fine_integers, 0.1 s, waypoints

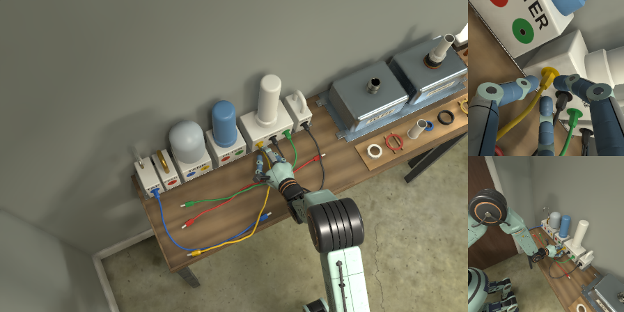R 611 -106 69, 91 0 -40, 20 -87 45, 22, tips 0 -19 147, 16 10 147, -17 10 146. Base. Camera 173 210 1414, 33 -16 -93, -44 -90 -1
61143,-10647,6942,23395,6155,15232,2236,0,-1910,14670,1648,955,14656,-1671,983,14626,0,0,0

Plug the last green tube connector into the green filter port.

60681,-9311,8942,23410,6205,15156,2272,0,-1899,14675,1666,952,14653,-1649,986,14629,46,-2,5
